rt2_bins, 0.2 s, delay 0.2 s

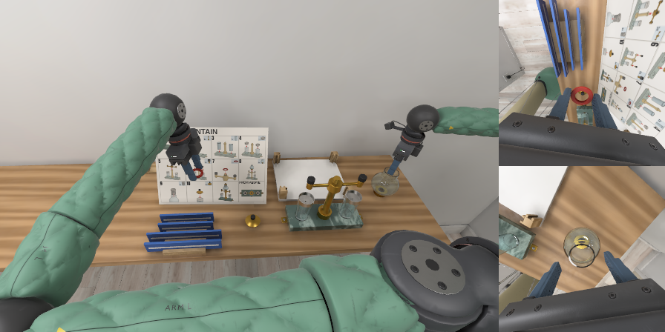R 644 -31 160, 0 0 -100, 80 -60 0, 80. L 447 674 261, -3 -22 -97, 99 -15 0, 40. Base. Camera -89 486 816, 72 3 -69, 7 -100 2

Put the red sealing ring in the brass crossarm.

0 128 128 128 128 128 128 69 136 91 131 129 127 100 164 128 128 128
